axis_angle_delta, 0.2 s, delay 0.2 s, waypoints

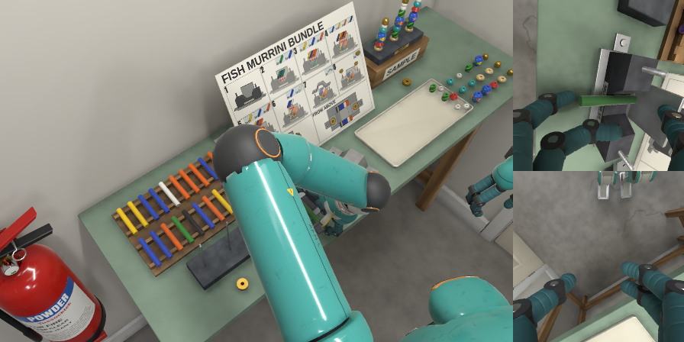R 362 -158 166, 0 0 -100, 0 100 0, 50, tips 0 -34 146, 12 33 147, -12 33 147. L 449 168 42, 35 25 -90, 69 58 43, 68, tips 0 76 144, 12 -34 147, -12 15 123. Base. Camera -33 358 933, 57 -6 -82, -11 -99 0

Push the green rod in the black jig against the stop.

right position: 0.1 0.0 0.0; gripper: 5.0; thumb: 0.0 0.0 0.0; index: 0.0 0.0 0.0; middle: 0.0 0.0 0.0
left position: 0.9 0.4 1.4; rotation: 0.51 -0.86 0.00 14.1; gripper: 6.8; thumb: 0.0 -0.2 0.1; index: 0.0 0.0 0.0; middle: 0.0 0.0 0.0
base: 0.0 0.0 0.0
